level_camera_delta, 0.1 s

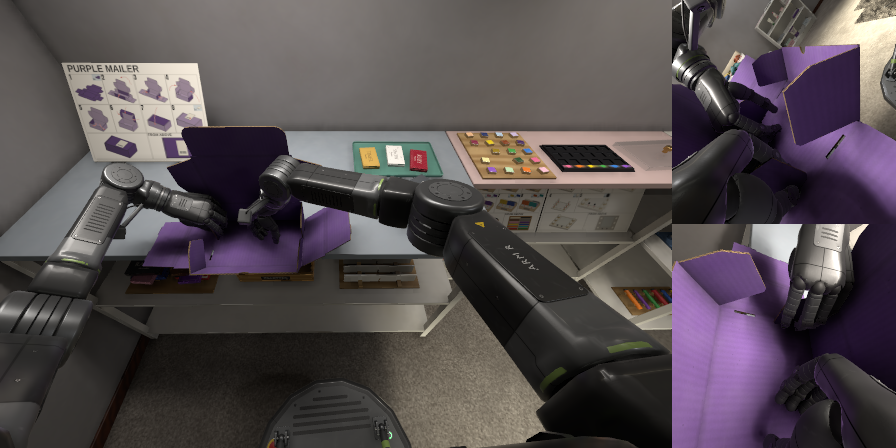R -176 539 399, 13 98 -13, -86 18 47, 32, tips 15 22 125, 22 68 125, 5 69 124, -13 73 122, -27 75 109. L -320 540 425, 20 95 23, -97 17 16, 0, tips 20 -46 122, 24 -58 126, 3 -53 125, -12 -51 120, -25 -49 109. Base. Head -5 47. Camera 1339, 1 77 64, 100 -1 0

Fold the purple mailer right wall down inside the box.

R506513504499501497510t500500500i499509502m499509503r500500500l500499500 L503498505498488502500t499488495i498509497m500504499r499500500l498500500 B500500499
